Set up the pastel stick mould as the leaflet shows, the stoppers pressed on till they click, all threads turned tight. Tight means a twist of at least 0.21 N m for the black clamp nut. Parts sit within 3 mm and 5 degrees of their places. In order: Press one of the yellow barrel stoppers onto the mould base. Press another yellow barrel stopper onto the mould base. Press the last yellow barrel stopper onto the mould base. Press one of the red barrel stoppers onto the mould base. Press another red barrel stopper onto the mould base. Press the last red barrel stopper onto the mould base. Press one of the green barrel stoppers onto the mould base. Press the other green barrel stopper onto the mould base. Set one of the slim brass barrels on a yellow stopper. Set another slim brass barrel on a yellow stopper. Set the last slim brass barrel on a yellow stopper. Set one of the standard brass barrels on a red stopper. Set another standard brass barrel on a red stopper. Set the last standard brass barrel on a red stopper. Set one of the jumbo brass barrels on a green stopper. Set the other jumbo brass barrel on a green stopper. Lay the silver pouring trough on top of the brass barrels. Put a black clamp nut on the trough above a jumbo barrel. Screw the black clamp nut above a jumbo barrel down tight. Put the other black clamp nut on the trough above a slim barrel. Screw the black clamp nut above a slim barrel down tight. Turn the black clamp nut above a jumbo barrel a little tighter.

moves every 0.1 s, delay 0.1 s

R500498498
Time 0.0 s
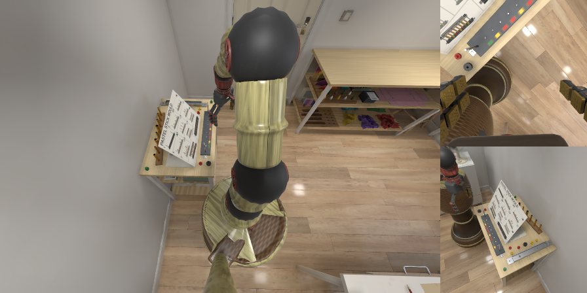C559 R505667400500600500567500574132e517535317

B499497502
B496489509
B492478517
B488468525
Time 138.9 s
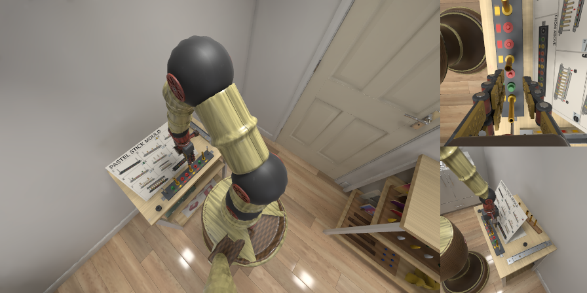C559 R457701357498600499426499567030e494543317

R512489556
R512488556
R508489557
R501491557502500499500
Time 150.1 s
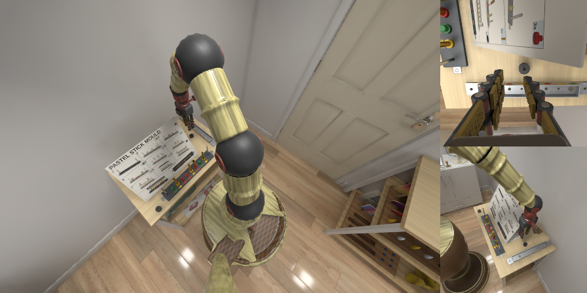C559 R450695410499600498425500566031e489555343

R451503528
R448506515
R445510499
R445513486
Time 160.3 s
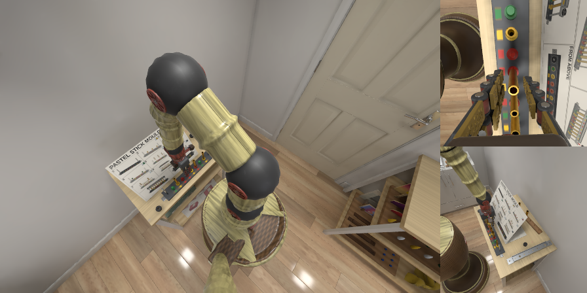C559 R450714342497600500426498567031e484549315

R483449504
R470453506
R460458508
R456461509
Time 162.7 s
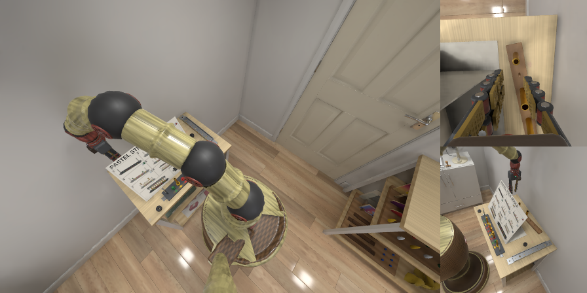C559 R360698352501600500426500567031e443572317

R495520495
R500507498
hold
hold
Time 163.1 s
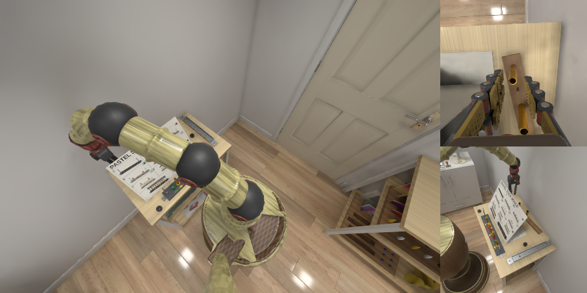C559 R357708349500600500426500567031e438579317

R501499500
hold
hold
R501499500
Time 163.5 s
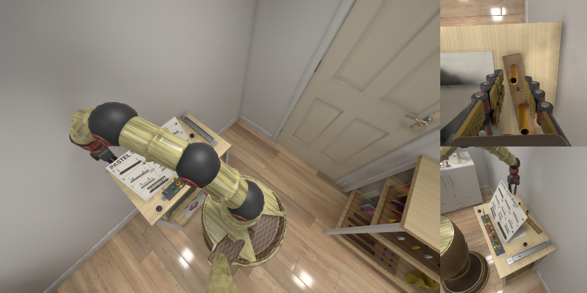C559 R357708349500600500426500567031e438579317

hold
hold
hold
R501509500
R501520500
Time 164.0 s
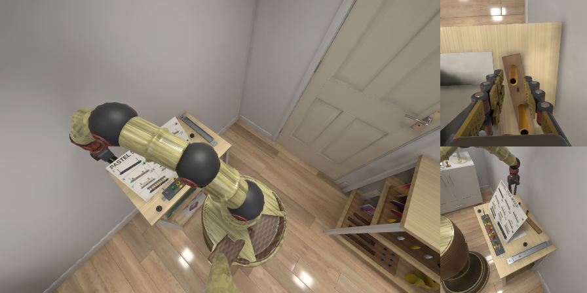C559 R357708349500600500426500567031e438579317

R502527499
R501523500
R502513500
R502503500
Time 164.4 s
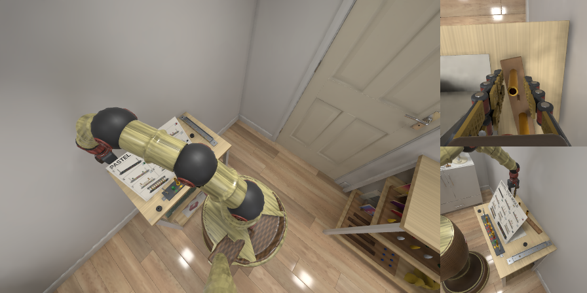C559 R357718349500600500426500567031e435585318

hold
R502498499500500500469
R501498500
hold
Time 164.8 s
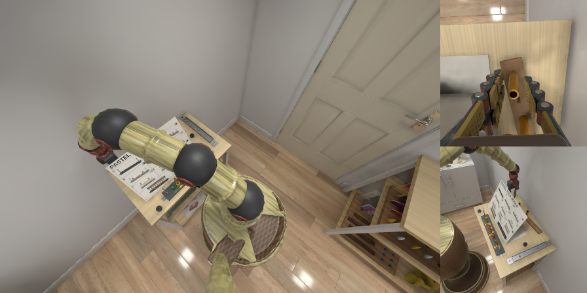C559 R357719349500600500426500567031e435585318

hold
hold
hold
hold
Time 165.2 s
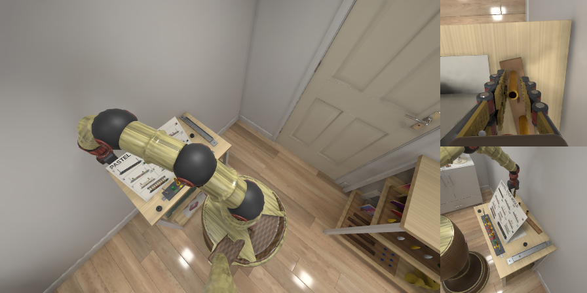C559 R357719349500600500426500567017e435586318

hold
hold
hold
R502497500
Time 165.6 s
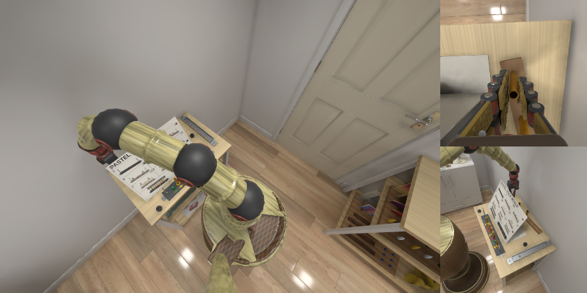C559 R357720349500600500426500567014e435586318

R502492500
R502486500
R501478500
R501475500
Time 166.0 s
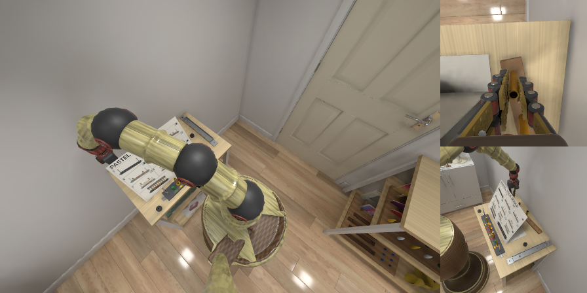C559 R357717349500600500426500567014e436584318

R501481500
hold
hold
hold
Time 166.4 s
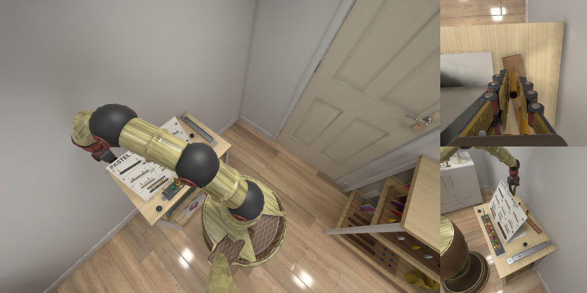C559 R357711349500600500426500567014e437580318

hold
hold
R503496500
R503496500
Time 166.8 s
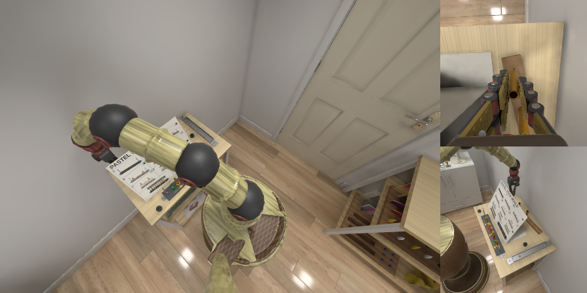C559 R357711349500600500426500567014e437580317

hold
hold
hold
R496488494
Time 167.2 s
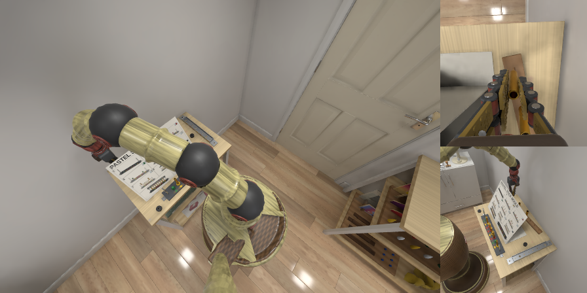C559 R357711349500600500426500567014e437580317

R490478486
R482468474
R481468464500501500500
R486468457
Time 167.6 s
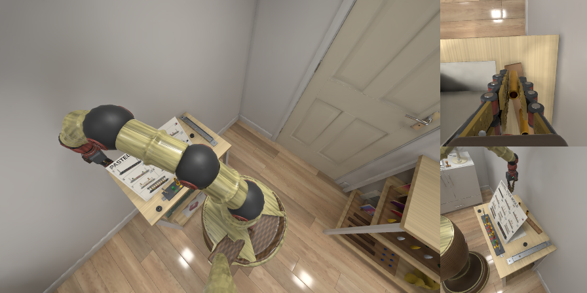C559 R352702342500600500426500567014e437578314

R498470453500502500500
R515473454
R529477456
R538480461
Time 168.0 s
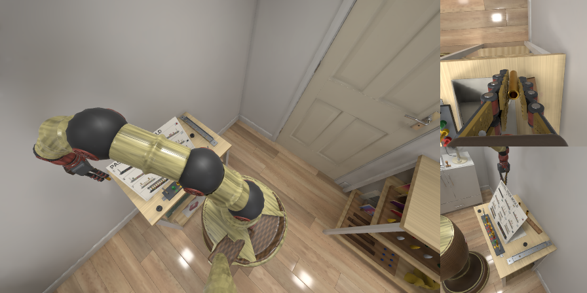C559 R353691324500600501427499569014e441569304

R544483465
R548485470
R551488475
R554492485
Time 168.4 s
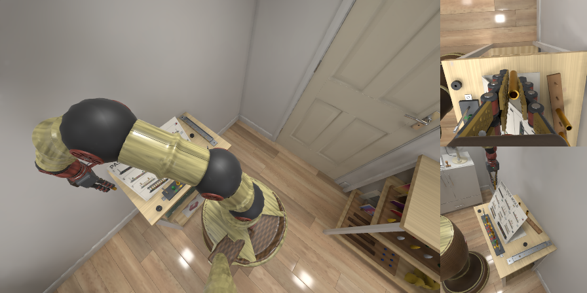C559 R370685310499600501427499569014e453556296

R556496498499499499500
R555503514
R551508525
R548513531
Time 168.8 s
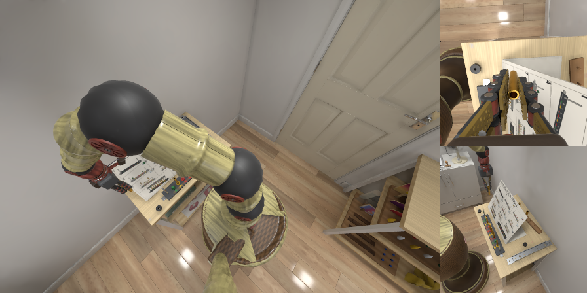C559 R391685310499600500427499568014e467546295

R546513533
R546512533
R546511534
R546511535501499500500
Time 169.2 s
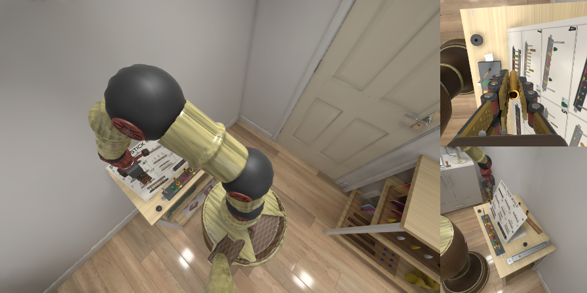C559 R409691323499600499427500568014e475544299

R546512535
R547513531
R548513525
R545513512501499499500
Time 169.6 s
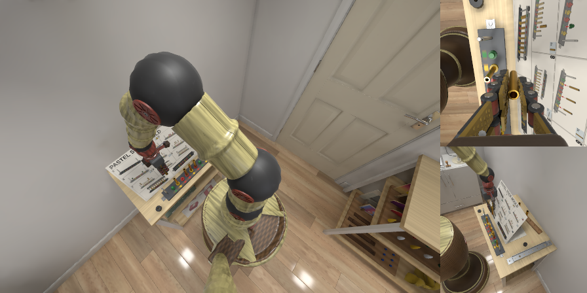C559 R428697336499600499426500567014e482543305

R539513500
R529517492
R519521490
R510523493
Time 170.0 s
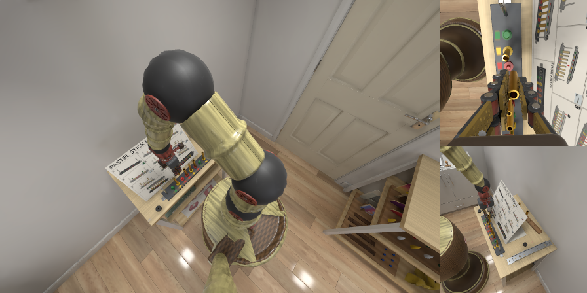C559 R441704336500600500426500567014e485544307

R504522497
R502513500
hold
hold
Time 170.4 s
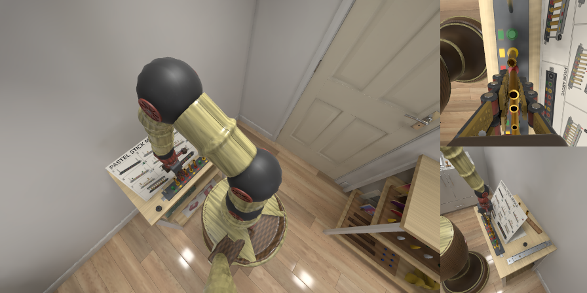C559 R443712335500600500426500567014e481548310

hold
hold
R501499500
R500500500
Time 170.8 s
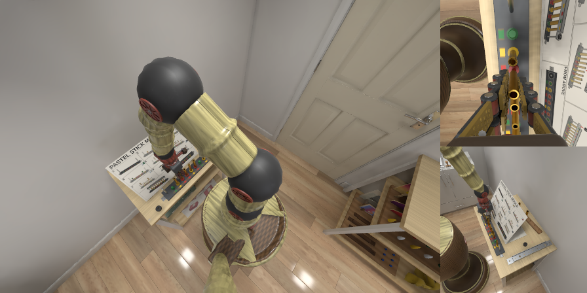C559 R443711335500600500426500567014e481548310

R500500500
hold
hold
R502500500500500501500
